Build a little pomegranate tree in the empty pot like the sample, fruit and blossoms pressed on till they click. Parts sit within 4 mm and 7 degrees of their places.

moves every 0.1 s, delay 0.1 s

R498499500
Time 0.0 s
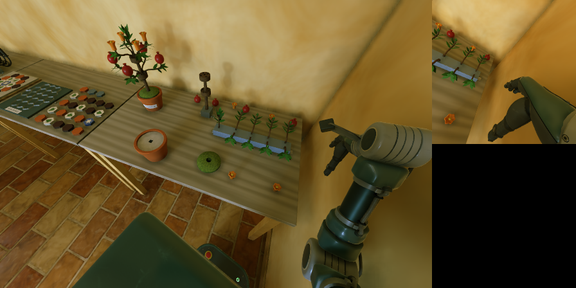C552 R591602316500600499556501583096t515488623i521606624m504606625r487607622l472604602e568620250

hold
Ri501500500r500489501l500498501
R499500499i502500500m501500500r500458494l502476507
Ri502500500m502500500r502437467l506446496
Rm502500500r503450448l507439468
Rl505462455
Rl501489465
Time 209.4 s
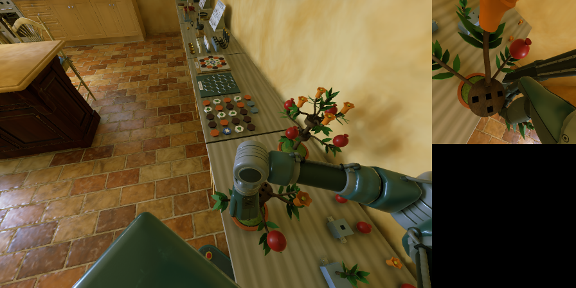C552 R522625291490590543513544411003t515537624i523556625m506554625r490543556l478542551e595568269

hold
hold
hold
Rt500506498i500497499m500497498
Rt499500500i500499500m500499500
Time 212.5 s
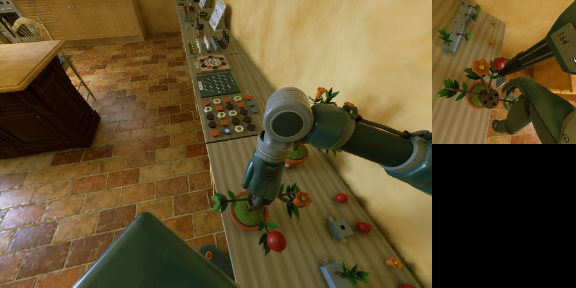C552 R533595295508592539475540412066t515506624i524587625m507587625r490541566l478539560e602552264

R537495512496533501500
R538503511497533501500
R537508510498532502500
R537513510498532502500
R537516509498532503500
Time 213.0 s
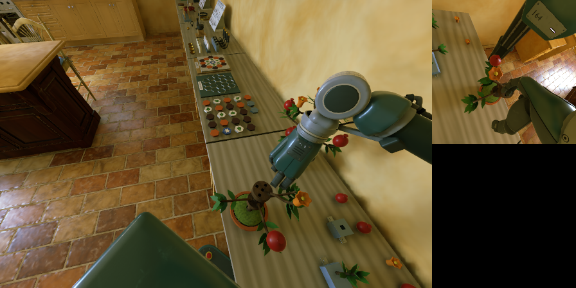C552 R552593301523594524429533438066t515506624i524587625m507587625r490541566l478539560e611551251

R536518508498533503500e513509470
R536519508499533503500e511508471
R535520508499532503500e509509473
R535521507499532503500e507511475
R535522507500532503500e506511476
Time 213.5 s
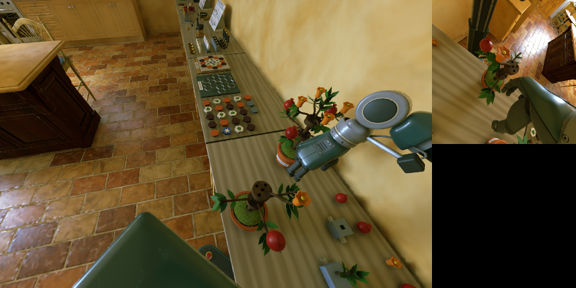C552 R572603304526596506405527486066t515506624i524587625m507587625r490541566l478539560e616556237

R535522506501533503500e506509474
R535523506501533503500
R534523505501532503500
R534524505502532503500
R533525505502532503500
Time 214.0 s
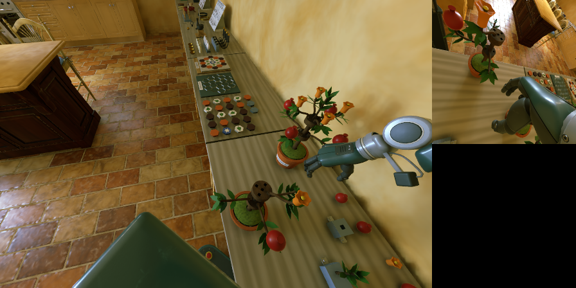C552 R590614307519598492411521540066t515506624i524587625m507587625r490541566l478539560e619561225

R533526505502533502500
R533526504503533502500
R532526504503532502500e500506485
R532527503503532502500e500504488
R532527504503532501500e499506490
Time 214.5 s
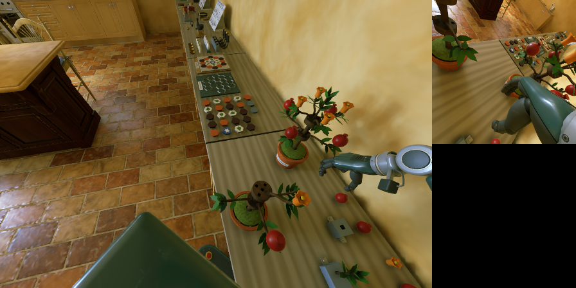C552 R607628310508599488446515583066t515506624i524587625m507587625r490541566l478539560e619566216

R531528503504533500500
R531527503504533500500
R531528502504533500500
R531527503504532500500
R530527503504532499500
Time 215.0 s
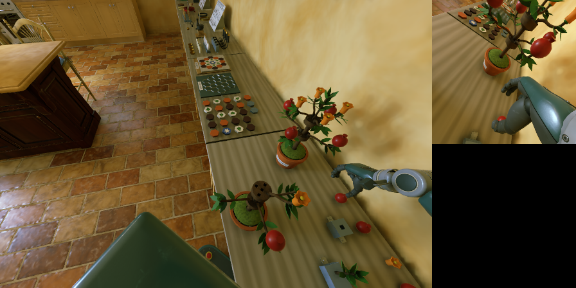C552 R622641311500600490495510599066t515506624i524587625m507587625r490541566l478539560e618570213

R530527504504533498500
R530528504504532498500
R532530504503530498500
R533532504503527498500e492519521
R531533503502519498500
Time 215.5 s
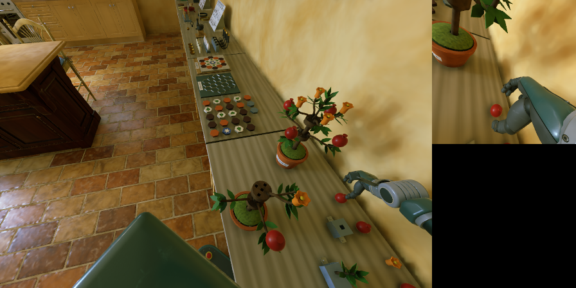C552 R640657313498600498553503585066t515506624i524587625m507587625r490541566l478539560e616578217

R526532503501511498500
R516529502500505499500
R506523501
R500512501
hold
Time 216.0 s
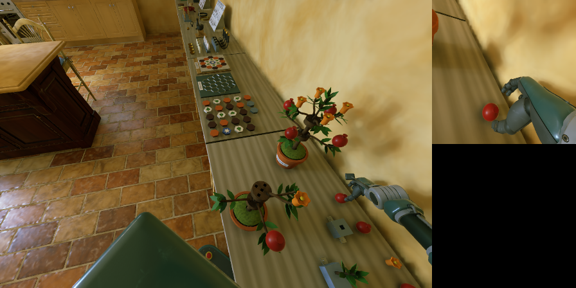C552 R652671314499600500568501573066t515506624i524587625m507587625r490541566l478539560e611586226

hold
hold
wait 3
R497498500
hold
hold
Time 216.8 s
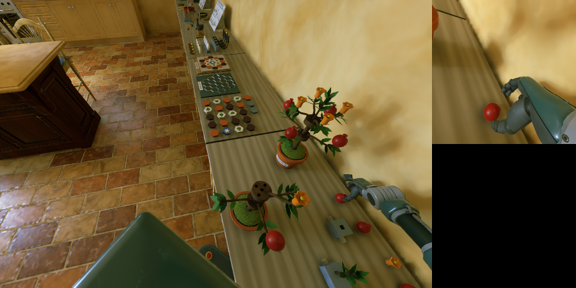C552 R651673315499600500568500573066t515506624i524587625m507587625r490541566l478539560e611587226

hold
R496509496
R494519494
R494525495
R496522498500501499500
R498516499
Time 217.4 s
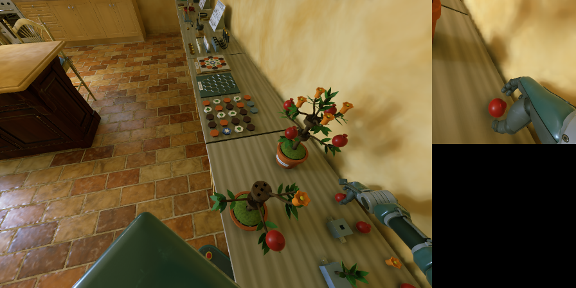C552 R650681313499600500568500573066t515506624i524587625m507587625r490541566l478539560e609590227

R498511499
hold
hold
hold
Rt500505500i500497500m500497500
Rt500507500i500495500m500495500
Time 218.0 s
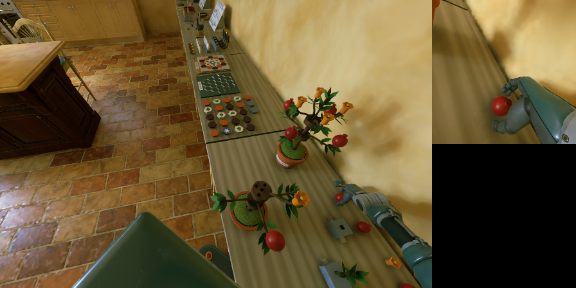C552 R650685313500600500569500573066t515506624i524587625m507587625r490541566l478539560e607593229

Ri500495500m500495500
Rt500505500i500495500m500495500
Rt500504500i500495500m500495500
Rt500504500i500495500m500495500
Rt500504500i500495500m500495500
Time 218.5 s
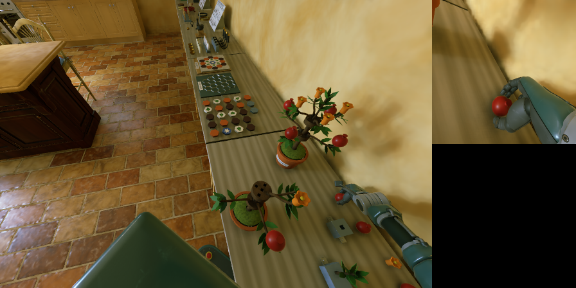C552 R650685313500600500569500573051t515514624i524580625m507580625r490541566l478539560e607593229

Rt500504500i500495500m500495500
Rt500504500i500495500m500495500
Rt499500500i499500500m500499500
Rt500508499i499497500m500497499r500500499l501501499
Rt501516498i499494499m499493498r500500497l501500497
Rt502521496i499491498m499490497l501500497
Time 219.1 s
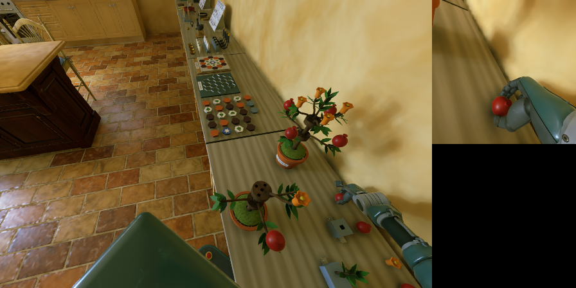C552 R650685313500600500569500573043t515517624i524575626m507575626r490541566l479539559e607593229

R498498499i499491498r500500497l501500497
R498496500t502521496i499489498m500489497r500500497l501501497
R498489500
R498483500t501521495r500500497l500500498
R498485499l500500498
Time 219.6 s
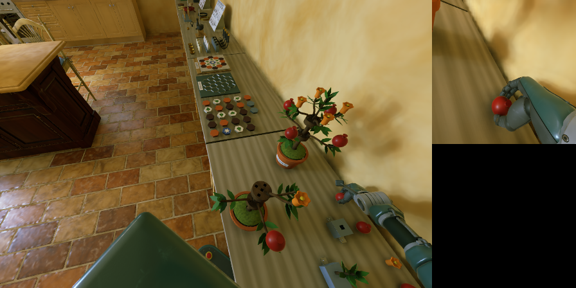C552 R650682313500600500569500573040t515518624i524573625m506574625r490541561l479540555e608592228

Rr500501497l500500498
hold
Rr500501497l500501499
hold
R496494499500499500500
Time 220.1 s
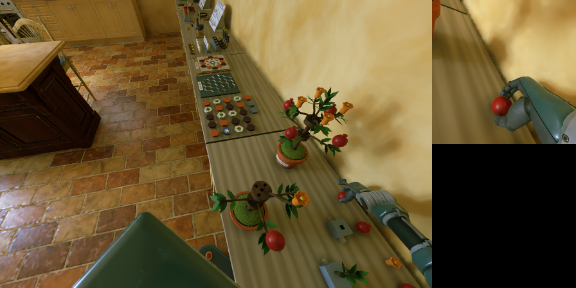C552 R650680313500600500569500573040t515518624i524573625m506574625r490542557l479540552e609591227

R492484498500497500500r500501499l500501499e507489492
R485475497500491500500e511483485
R477472495500482500500e513479480
R470472494500474500500e512477479
R469471494500470500500
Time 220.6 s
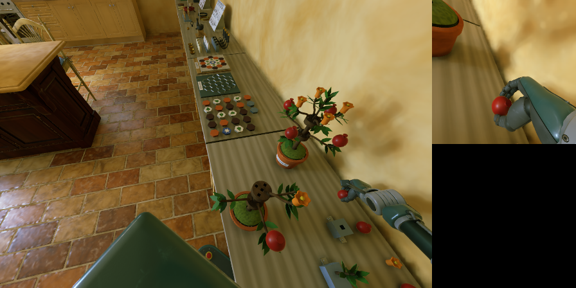C552 R644670312500600500555500583040t515518624i524573625m506574625r490542556l478541551e613585221

R468471495500468500500
R468471495500468501500
R468471495500468501500
R468471495500467501500
R468470495500467500500
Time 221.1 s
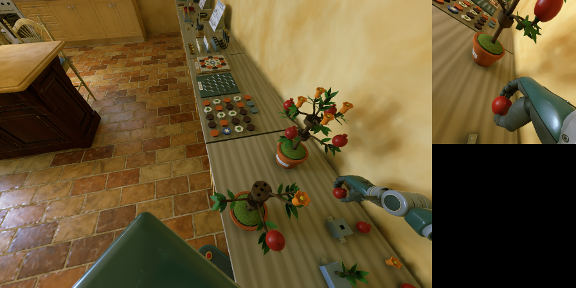C552 R629657309500600500504500600040t515518624i524573625m506574625r490542556l478541551e617574213

R467470495501467500500
R469471495500469501500
R471474496500472501500
R474476497500477501500
R476480497500484500500
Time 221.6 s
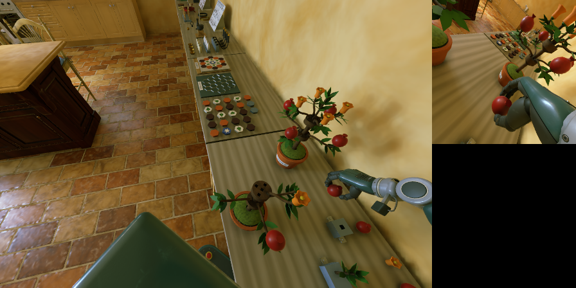C552 R616644307500600500457500590040t515518624i524573625m506574625r490542556l478541551e618571210

R482485497500492500500t500521495r499501500
hold
hold
hold
hold
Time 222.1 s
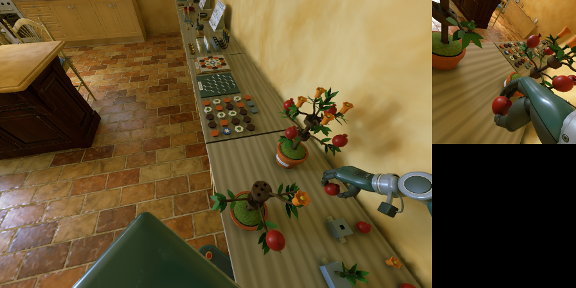C552 R609638306500600500444500583040t514518624i524573625m506574625r490543556l478541551e619570209

R498499500 B500500499
B500500489
B499500472
B499500453
B499499440
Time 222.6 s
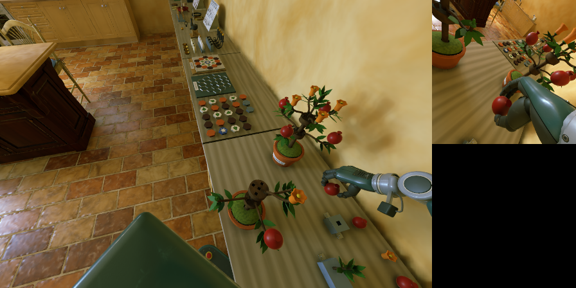C552 R609638306500600500444500583040t514518624i524573625m506574625r489543556l478541551e619570211

B499499436
B499499441
B499500454
B500500473
hold
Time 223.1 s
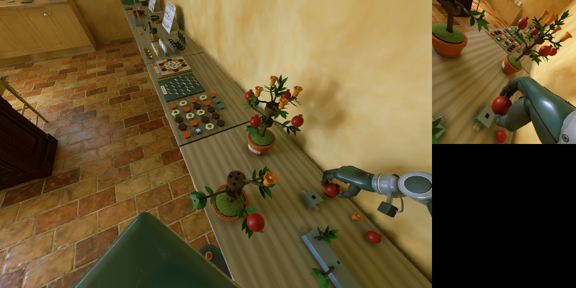C552 R609638306500600500444499583040t514518624i524573625m506574625r489543556l478541551e618570211

hold
hold
hold
hold
R488493500
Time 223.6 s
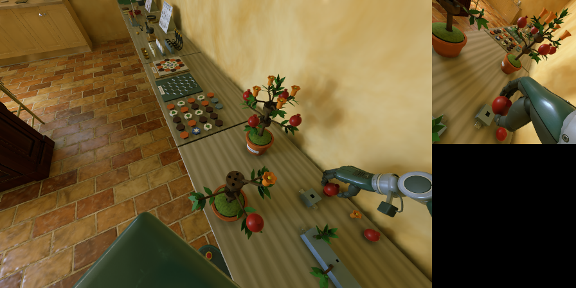C552 R609638306500600500444500583040t514518624i524573625m506574625r489543556l478541551e618570209

R476486502500499500500
R461478504500496500500
R452474505500492500500
R446471505500489499500
R445470505499487499500e501492519
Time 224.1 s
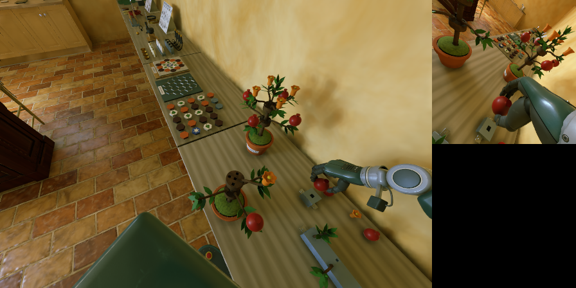C552 R593630308500600500438500579040t514518624i524573625m506574625r489543556l478541551e619568210

R444470505499486500500t502521495e501490522
R444470505499485500500
R444471505499485500500
R444471504500486499500
R444472503500486500500
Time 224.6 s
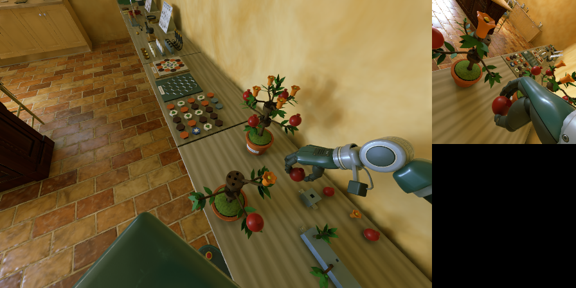C552 R566615311501600499421501561040t515518624i524573625m506574625r489543556l478541551e619564222

R443473501500486500500e492490537
R442474500499485500500
R441476498500485499500
R441479496500486499500
R440482493500486500500
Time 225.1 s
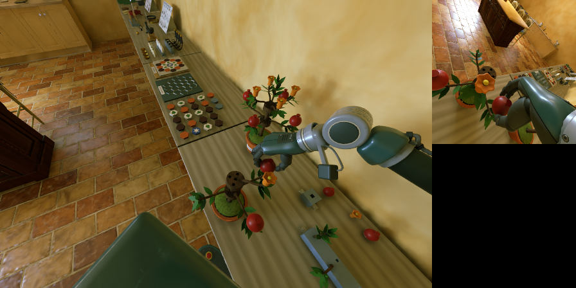C552 R541603311502600499409503542040t515518624i524573625m506574625r489543556l478541551e614559242

R440486488500486500500e480491539
R440490484500486499500
R441494480500486499500
R441498477500486500500
R444503473500488500500
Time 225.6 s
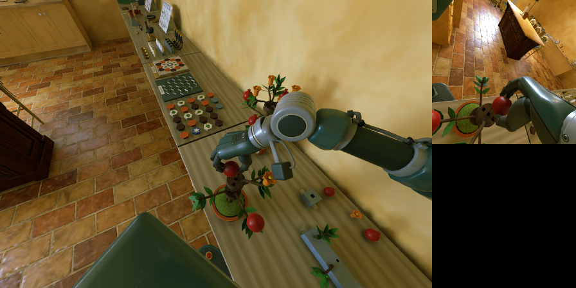C552 R509596303504600500401504516040t515518624i524573625m506574625r489543556l478541551e603555262

R448508470500491500500e470498530
R457515473500495500500
R467520479
R481522487
R492520494
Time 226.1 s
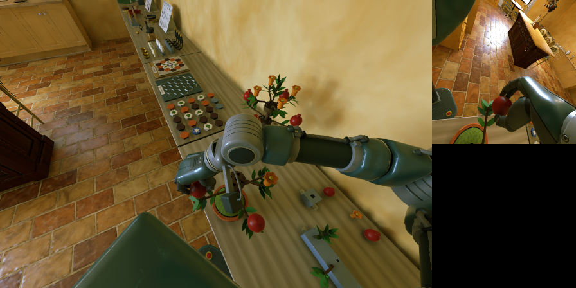C552 R489602292505600501400505505040t515518624i524573625m506574625r489543556l478541551e590555276

R498513498
hold
R499500499500499500500
hold
R498500500500500500500
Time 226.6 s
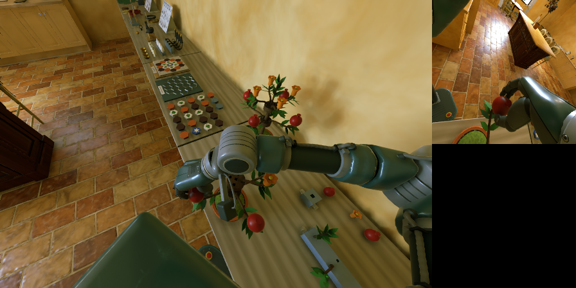C552 R487607290504600501400504505040t515518624i524573625m506574625r489543556l478541551e589559277

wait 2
R498501501
R497502502499500499500
R498503502
R498504501
R499505500
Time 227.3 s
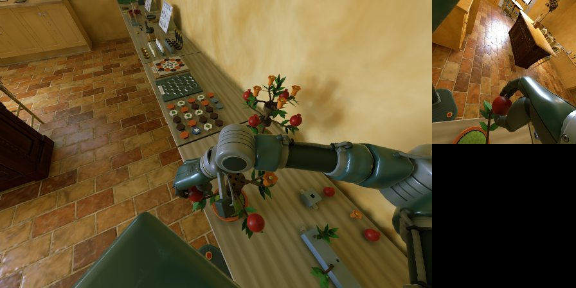C552 R486608291505600500400505505040t515518624i524573625m506574625r489543556l478541551e588559277

R499505499
R499505499
R499505499
hold
Rt503521496m500490498
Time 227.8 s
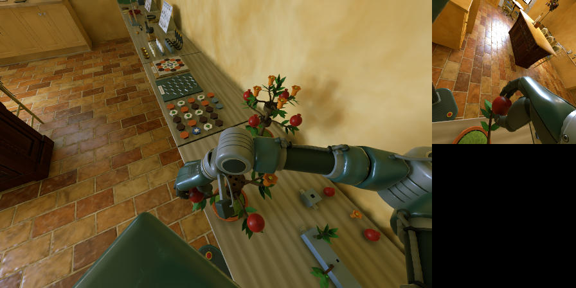C552 R487610291505600500400505505040t515518624i524573625m506574625r489543556l478541551e588561277

R498500500
hold
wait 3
R499500499
R499501499
hold
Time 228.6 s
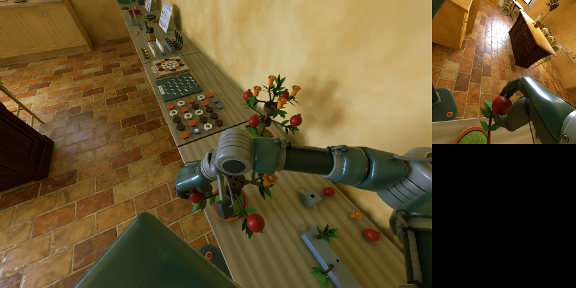C552 R487611291505600500400505505040t516518624i524573625m506574626r489543556l478541551e588561277

Rt500521495
hold
hold
R499502499
R499505499
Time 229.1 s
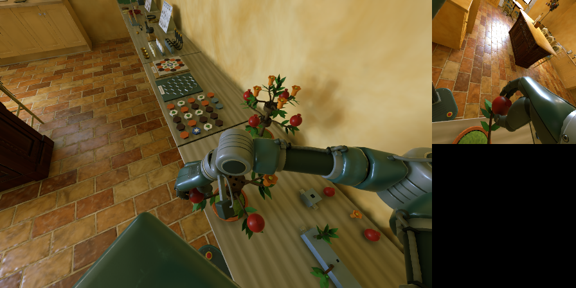C552 R487611291505600500400505505040t515518624i524573625m506574626r489543556l478541551e588561277

R498507499
R498507500
R499507500
R501507500
hold
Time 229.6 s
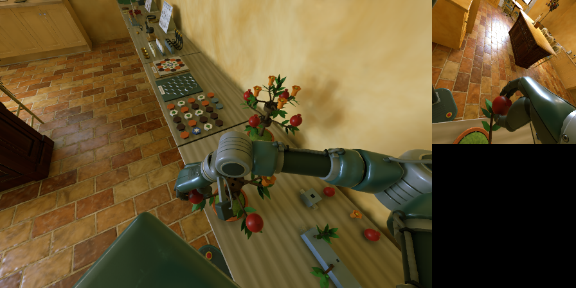C552 R486613291504600500400504504040t515519624i524574625m506574626r489543556l478541551e588562277

hold
R501502500
R501500500
R501500500
hold
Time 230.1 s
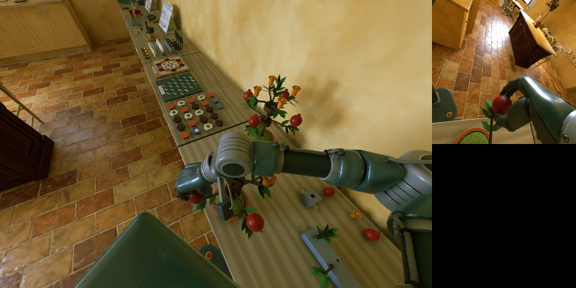C552 R487613291505600500400505504040t515520624i524575625m506575626r489543556l478541551e588563277

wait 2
Rt500510498i499494499m500494498
Rt501500500i500500501m500499500
Rt500499500i500501500m500501500
Rt500499500i500501500m500502500
Rt500498500i500502499m500502500
Rt500498500i500503500m500503500
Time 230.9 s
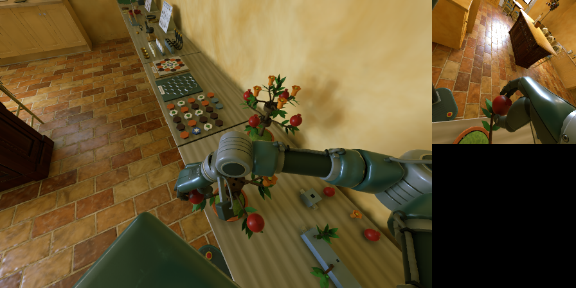C552 R487613291505600500400505505044t515517624i524576626m506577626r489543556l478541551e588562277

Rt500492500i500508500m500508500r500498503l500500502
Rm500507499r500499503l500499503
Rm500504499r500498506l501498506
Rr500500504
Rr500500504l500500503
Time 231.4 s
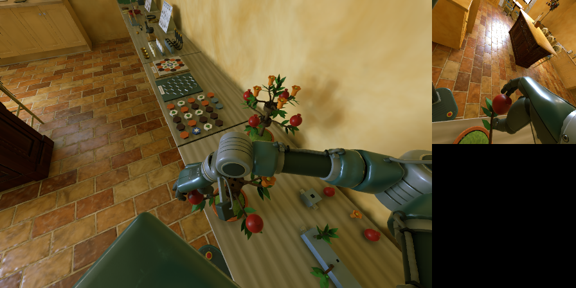C552 R487613291505600500400505505060t515510624i524584626m506585625r490542560l478540554e588562277

Rr500500502l500500502
R499493499i499500500r500500502
R499482499
R508469498r500500501l501500501
R523461494r500499501e523476483
